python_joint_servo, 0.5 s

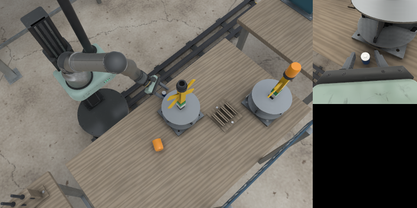R joints -23 54 28 133 24 -62 156, 408 340 739, 67 39 -63, 50 -87 0, 56. Torso joints 470. Base. Camera 958 -67 2178, -34 21 -92, 64 76 -7
arm.servo_j([-0.393, 0.946, 0.483, 2.329, 0.421, -1.075, 2.722])
arm.gripper.move(0.056)
torso.move(0.470)
base.move(0.000, 0.000, 0.000)

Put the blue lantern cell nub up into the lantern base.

arm.servo_j([-0.393, 0.946, 0.483, 2.329, 0.423, -1.076, 2.722])
arm.gripper.move(0.000)
